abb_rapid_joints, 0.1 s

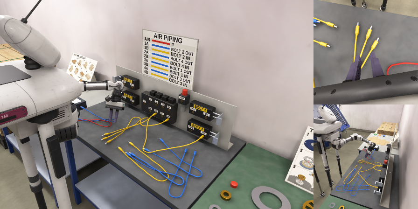R joints -72 96 93 101 -117 -101 125, 628 145 945, -40 -18 -90, -42 91 0, 23. Torso joints 648. Base. Camera -150 -853 1705, 69 57 -46, 65 -76 4
MoveAbsJ [-71.7,96.4,92.9,101.0,-116.9,-101.4,124.5], vmax, fine, tool0;
g_MoveTo 22.7;
Set_torso [648.5];
Set_base [0.0,0.0,0.0];

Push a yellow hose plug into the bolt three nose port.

MoveAbsJ [-68.2,102.0,97.8,101.9,-117.4,-102.5,142.3], vmax, fine, tool0;
Set_base [-0.1,0.0,0.0];
